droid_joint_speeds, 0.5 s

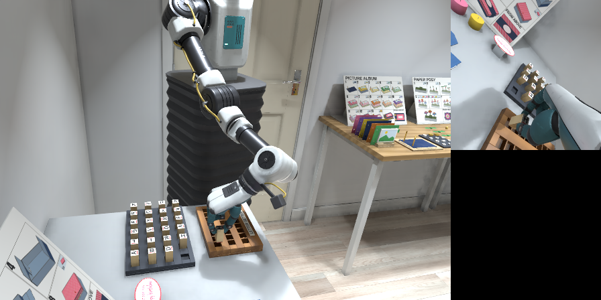R joints 42 -2 35 -35 -101 109, 498 -317 57, -18 2 -98, -34 -94 4, 3, tips 16 34 124, 16 59 125, 7 45 62, -10 42 56, -22 42 51. Torso joints 460. Base. Camera 1031 -716 578, -73 55 -41, 57 82 7

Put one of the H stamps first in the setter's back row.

[0.01, 0.00, -0.08, 0.01, 0.06, 0.04, 1.00, 0.000, 0.000, 0.000, 0.000, 0.000, 0.000, 0.000, 0.000, 0.000, 0.000, 0.000, 0.000, 0.000, 0.000, 0.000, 0.000, 0.000, 0.000, 0.000]
